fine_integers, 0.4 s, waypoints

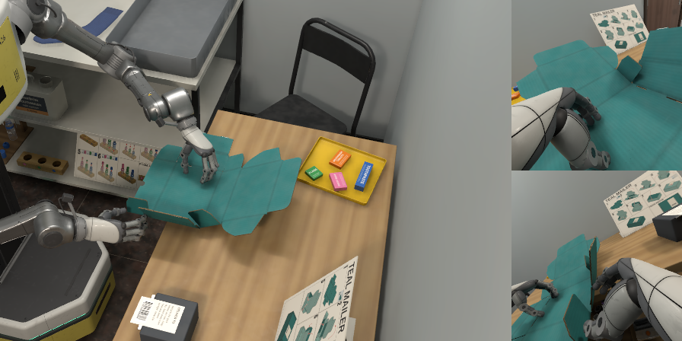R 502 -113 813, 25 88 -41, 96 -27 1, 56, tips 13 18 134, 25 89 136, 6 90 135, -12 92 131. L 619 117 782, -5 -34 -94, -95 32 -6, 55, tips 13 -15 134, 25 -87 135, 7 -87 135, -11 -87 131. Base. Camera 1024 -1111 2137, -12 69 -72, 97 22 5
50237,-11284,81339,-17523,-13338,-11468,5560,1320,1774,13388,2468,8937,13554,642,8970,13470,-1175,9240,13109,61905,11664,78223,16650,-23418,3706,5505,1282,-1543,13396,2486,-8654,13531,666,-8682,13505,-1126,-8690,13128,0,0,0

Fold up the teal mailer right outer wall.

46301,-11028,85052,-17751,-16338,-9501,6680,1231,920,13356,2453,9269,13524,644,9251,13485,-1113,9257,13118,62021,11747,79997,16599,-23345,3737,5268,1290,-1792,13399,2510,-8727,13526,667,-8741,13547,-1224,-9035,13130,-10,12,-1
